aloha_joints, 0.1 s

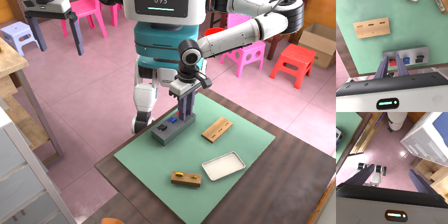R joints -24 129 40 108 -53 87 -141, 390 -297 270, 0 0 -100, 0 -100 0, 128. L joints 104 36 -112 110 -84 74 -53, 419 145 65, 0 0 -100, 84 -55 0, 28. Torso joints 303. Base. Camera 1078 211 728, -70 -14 -70, -19 98 0
[1.821, 0.636, -1.949, 1.923, -1.458, 1.291, -0.919, 0.22, -0.410, 2.258, 0.692, 1.892, -0.930, 1.525, -2.461, 1.00, 0.303, 0.000, 0.000, 0.000]

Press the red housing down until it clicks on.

[1.845, 0.641, -1.931, 1.927, -1.432, 1.317, -0.924, 0.22, -0.409, 2.256, 0.691, 1.894, -0.931, 1.525, -2.460, 1.00, 0.303, 0.000, 0.000, 0.000]
